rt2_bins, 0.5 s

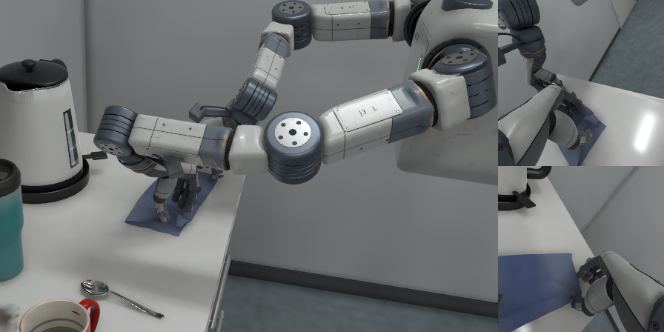R 448 7 26, 4 2 -100, 59 -81 0, 35, tips 15 22 124, 21 72 125, 4 72 125, -12 72 121, -28 74 109. L 477 177 32, -3 -7 -100, 55 83 -7, 34, tips 15 -22 124, 21 -71 125, 4 -71 125, -13 -72 122, -28 -74 109. Camera 310 1036 628, 5 -87 -49, -99 -12 11

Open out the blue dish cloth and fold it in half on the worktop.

0 134 131 129 130 126 129 163 128 128 128 128 128 128 128 128 128 128 128 128 128 128 128 113 119 132 114 137 140 167 128 128 128 128 128 128 128 128 128 128 128 128 128 128 128
